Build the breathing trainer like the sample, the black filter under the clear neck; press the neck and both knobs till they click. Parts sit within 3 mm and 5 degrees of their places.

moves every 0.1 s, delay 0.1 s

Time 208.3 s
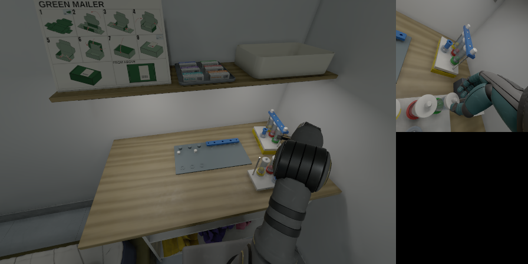C540 R608634379495600493555509583026t513520605i518560604m504556605e551560302

R500467500i500495501m499501500
R500479500
R500489500
hold
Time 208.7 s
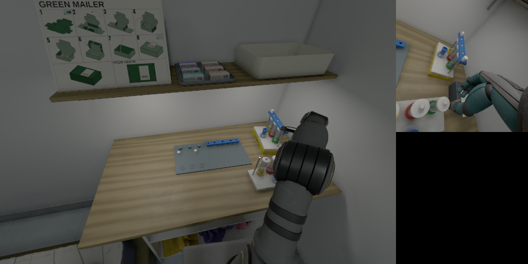C540 R608623379495600493555509583023t513522605i518557605m503557605e550558300

hold
hold
B500499500
B503492500
B506482500
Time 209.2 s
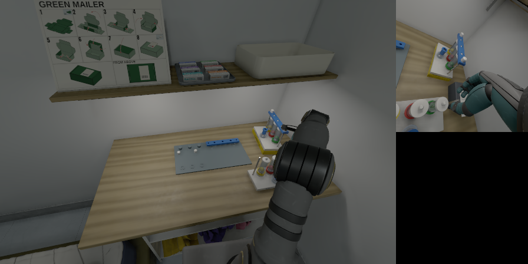C540 R608622379495600492555509583023t513522605i518556605m503557605e550558300

B508477500
B506483500
hold
hold
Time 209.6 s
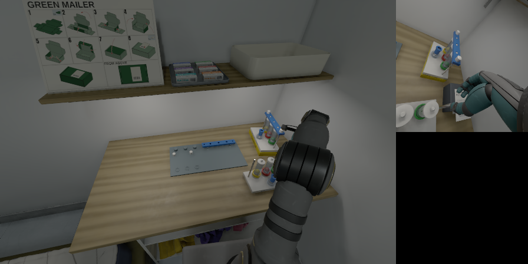C540 R611624377495600492556509582023t513522605i518556605m503557605e551560297

hold
hold
R501500501
hold
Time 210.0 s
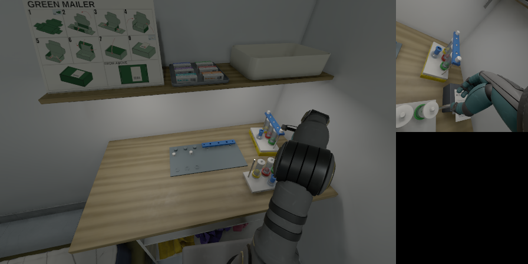C540 R610624376495600492556509582023t513522605i518556605m503557605e551560297

hold
R499500501t500499500i500501500m500501500
R492504505500498500500t500494500i500507500m500506500
R482508512501496500500t500490500i500510500m500510500
R469515520501493500500i500509500
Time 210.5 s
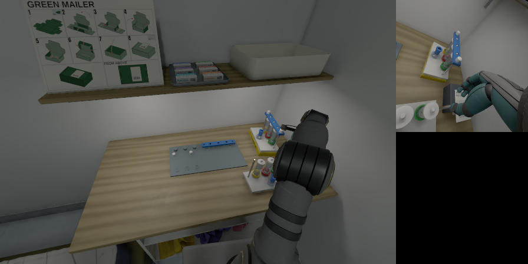C540 R609624377495600492555509583029t512519605i518560605m503560605e551560297

R459520527502490499500
R452524532503488499500
R447526535503486499500
R445527536504484500500
